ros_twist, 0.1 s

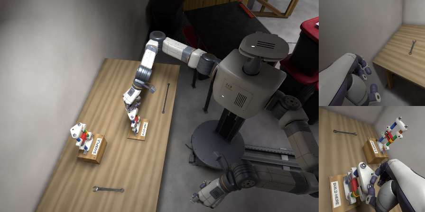R 498 -394 196, 3 5 -100, 99 -16 2, 2, tips 16 34 107, 19 57 109, 7 45 74, -10 41 66, -22 40 60. L 632 138 278, 2 -36 -93, -100 4 -4, 14, tips 17 -26 107, 17 -68 108, 6 -43 74, -10 -40 66, -22 -39 60. Base. Camera 840 169 1157, -39 -40 -83, -68 73 -4

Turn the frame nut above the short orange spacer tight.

right_twist: {linear: {x: 0.000, y: 0.000, z: 0.000}, angular: {x: 0.00, y: 0.00, z: 0.00}}
right_gripper: {position: 0.000}
right_thumb: {thumb_x: 0.006, thumb_y: -0.041, thumb_z: 0.015}
right_index: {index_x: -0.011, index_y: 0.042, index_z: 0.011}
right_middle: {middle_x: 0.000, middle_y: 0.000, middle_z: 0.000}
right_ring: {ring_x: 0.000, ring_y: 0.000, ring_z: 0.000}
right_little: {little_x: 0.000, little_y: 0.000, little_z: 0.000}
left_twist: {linear: {x: 0.000, y: 0.000, z: 0.000}, angular: {x: 0.00, y: 0.00, z: 0.00}}
left_gripper: {position: 0.014}
left_thumb: {thumb_x: 0.000, thumb_y: 0.000, thumb_z: 0.000}
left_index: {index_x: 0.000, index_y: 0.000, index_z: 0.000}
left_middle: {middle_x: 0.000, middle_y: 0.000, middle_z: 0.000}
left_ring: {ring_x: 0.000, ring_y: 0.000, ring_z: 0.000}
left_little: {little_x: 0.000, little_y: 0.000, little_z: 0.000}
cmd_vel: {linear: {x: 0.000, y: 0.000}, angular: {z: 0.00}}
